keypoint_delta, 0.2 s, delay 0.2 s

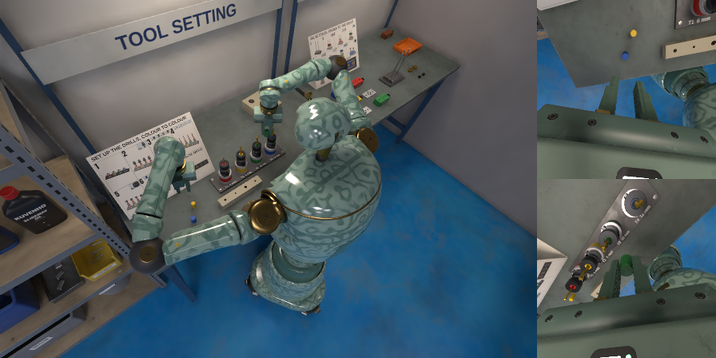R 51 836 801, 1 100 0, 100 -1 5, 19. L -243 827 498, 0 100 -1, 97 0 26, 24. Base. Camera 1069, 6 83 56, 100 -7 0

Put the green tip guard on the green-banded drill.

R463509514518500498479501505 L500500500 B500500500
